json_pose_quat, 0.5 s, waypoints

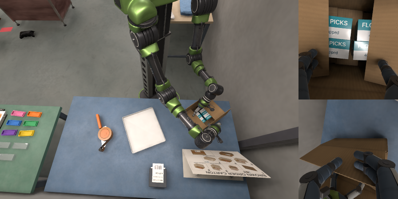R 664 -90 975, -6 50 -86, -8 -87 -49, 23, tips 0 -21 145, 12 20 147, -12 19 146. L 520 -19 887, 14 0 -99, -4 -100 -1, 125, tips 0 72 145, 12 -71 147, -12 -70 146. Base. Camera 597 -550 1910, -35 23 -91, 59 81 -3
{"right": {"position": [0.664, -0.090, 0.975], "rotation": [0.258, -0.965, 0.033, 0.042], "gripper": 0.023, "thumb": [0.000, -0.021, 0.145], "index": [0.012, 0.020, 0.147], "middle": [-0.012, 0.019, 0.146]}, "left": {"position": [0.520, -0.019, 0.887], "rotation": [0.003, -0.997, 0.020, -0.071], "gripper": 0.125, "thumb": [0.000, 0.072, 0.145], "index": [0.012, -0.071, 0.147], "middle": [-0.012, -0.070, 0.146]}, "base": [0.000, 0.000, 0.000]}

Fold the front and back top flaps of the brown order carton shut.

{"right": {"position": [0.601, -0.087, 0.945], "rotation": [0.257, -0.965, 0.034, 0.044], "gripper": 0.025, "middle": [-0.012, 0.022, 0.146]}, "left": {"position": [0.521, -0.017, 0.876], "rotation": [0.007, -0.997, 0.016, -0.072], "gripper": 0.110, "thumb": [0.000, 0.068, 0.147], "index": [0.012, -0.070, 0.147], "middle": [-0.012, -0.065, 0.149]}}
